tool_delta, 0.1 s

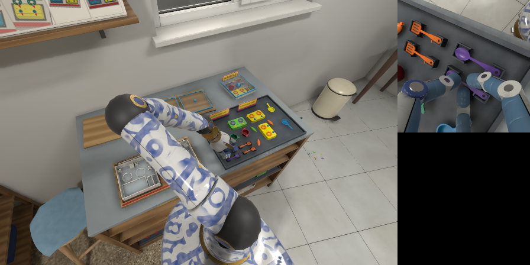R 143 753 470, 50 86 8, -82 50 -29, 10, tips 0 -13 146, 11 7 147, -11 6 147. Base. Camera 781, 0 79 61, 100 0 0

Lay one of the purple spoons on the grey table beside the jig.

R500501503500500500501t500500500i500500500m500500500 B500500500
